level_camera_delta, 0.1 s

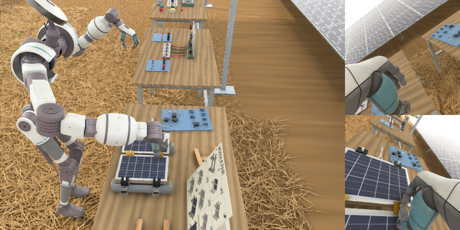R -41 1117 1280, -1 100 -1, 43 1 90, 0, tips 23 42 133, 27 72 135, 9 54 86. L -298 942 2272, 1 100 0, -100 1 3, 40, tips 21 -28 153, 33 -89 155, 9 -88 155. Base. Camera 1232, 1 56 83, 100 -2 0

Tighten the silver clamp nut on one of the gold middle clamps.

R498500499501539498499t503513495i502489495m500500497 L500500500500500500499t500500500i500500500 B500500500
